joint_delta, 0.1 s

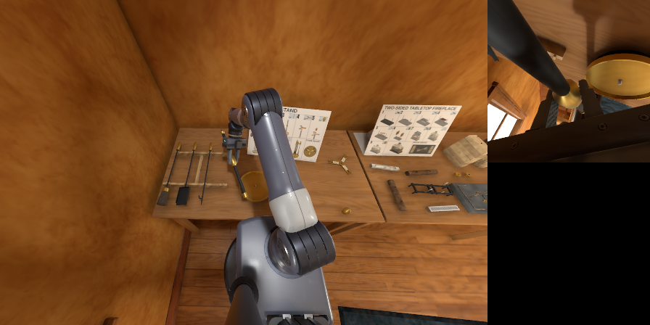R joints -19 68 59 18 89 -22, 465 209 140, -63 11 -76, 40 -80 -44, 31. Torso joints 583. Base. Head 0 57. Camera 12 155 835, 54 0 -84, 0 -100 0

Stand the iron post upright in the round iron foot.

R556413613525455255469 B500500500
